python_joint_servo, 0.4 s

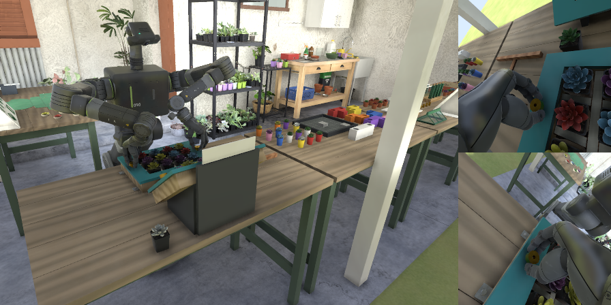R joints 105 33 -112 85 124 -103 -139, 429 -207 74, 0 0 -100, -99 -14 0, 18, tips 14 29 124, 24 63 125, 6 62 125, -10 40 63, -21 39 57. L joints 117 20 -119 120 73 -90 141, 430 104 76, 0 0 -100, -75 -66 0, 17, tips 16 -30 125, 24 -61 125, 6 -63 125, -10 -40 62, -21 -40 56. Torso joints 230. Base. Camera 1520 -559 627, -72 56 -41, 61 80 3
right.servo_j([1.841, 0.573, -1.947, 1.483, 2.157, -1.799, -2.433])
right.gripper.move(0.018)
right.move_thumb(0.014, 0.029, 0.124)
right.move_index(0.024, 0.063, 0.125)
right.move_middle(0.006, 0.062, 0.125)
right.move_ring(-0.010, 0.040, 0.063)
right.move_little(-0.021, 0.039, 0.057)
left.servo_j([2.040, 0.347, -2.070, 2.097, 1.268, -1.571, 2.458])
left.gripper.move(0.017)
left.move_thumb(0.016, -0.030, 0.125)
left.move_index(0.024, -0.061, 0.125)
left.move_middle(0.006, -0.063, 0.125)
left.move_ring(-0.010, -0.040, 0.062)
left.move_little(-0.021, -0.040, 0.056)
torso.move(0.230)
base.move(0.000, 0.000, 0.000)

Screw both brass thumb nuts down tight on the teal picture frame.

right.servo_j([1.860, 0.806, -1.958, 1.564, 2.356, -1.419, -1.786])
right.gripper.move(0.003)
right.move_thumb(0.017, 0.046, 0.120)
right.move_index(0.023, 0.056, 0.123)
right.move_middle(0.005, 0.053, 0.121)
right.move_ring(-0.010, 0.040, 0.060)
right.move_little(-0.020, 0.039, 0.054)
left.servo_j([2.129, 0.636, -2.207, 2.267, 0.901, -1.021, 1.681])
left.gripper.move(0.002)
left.move_thumb(0.017, -0.049, 0.119)
left.move_index(0.023, -0.054, 0.123)
left.move_middle(0.006, -0.056, 0.122)
left.move_ring(-0.010, -0.041, 0.057)
left.move_little(-0.021, -0.040, 0.053)
